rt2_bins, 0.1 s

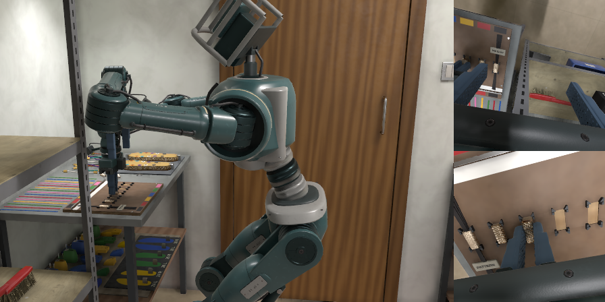R 499 -100 38, 0 0 -100, 0 -100 0, 13. L 401 81 231, 0 0 -100, 0 100 0, 110. Base. Camera -73 1378 582, 12 -96 -26, -99 -12 0

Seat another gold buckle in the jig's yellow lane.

0 128 128 128 128 128 129 235 128 128 128 128 128 128 0 128 128 128
